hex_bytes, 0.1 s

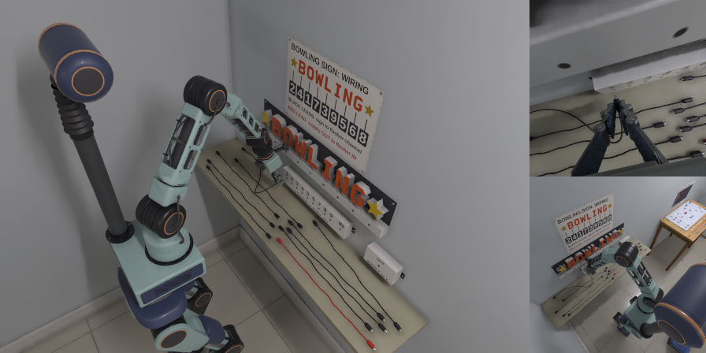R 62 1105 1159, 30 93 21, 57 0 -82, 11. Base. Camera 1205, 0 68 73, 100 -1 0

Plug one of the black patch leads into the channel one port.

825802805800800800FFF800800800
